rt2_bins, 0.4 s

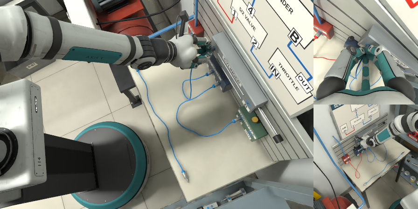R 732 172 237, 76 15 -63, 0 -97 -24, 6, tips 0 -10 146, 10 -3 145, 5 8 145, -8 10 146, -12 -4 146. Camera 595 -171 884, -8 31 -95, 96 -23 -16

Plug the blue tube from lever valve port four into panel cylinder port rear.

0 121 127 127 128 127 127 255 128 128 128 128 128 128 128 128 128 128 128 128 128 128 128
